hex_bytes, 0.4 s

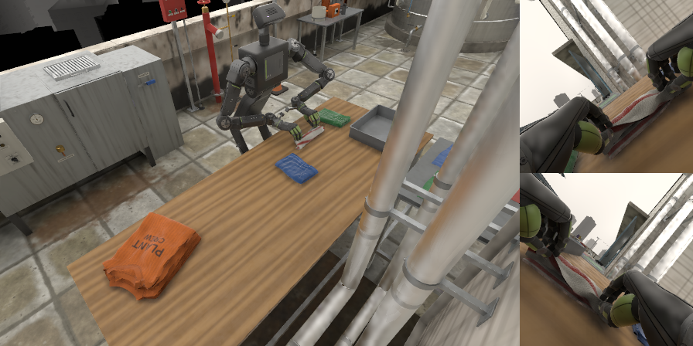R 205 1079 1462, 53 75 -38, 64 -66 -40, 1, tips 18 44 122, 21 61 127, 4 59 126, -12 52 122, -27 54 109. L 313 1071 1574, 37 75 -55, -42 67 62, 0, tips 16 -45 121, 20 -61 126, 4 -58 125, -12 -52 122, -28 -54 110. Base. Camera 1113, -3 68 73, 100 4 0

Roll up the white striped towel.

8087E17CCA90862861C127DA66D86E80B9028347FB8AD81D8028857FF8028777FE80C8237D35948667C7C577DA98A87280E7118407FC7608248007807FF801787800800800800
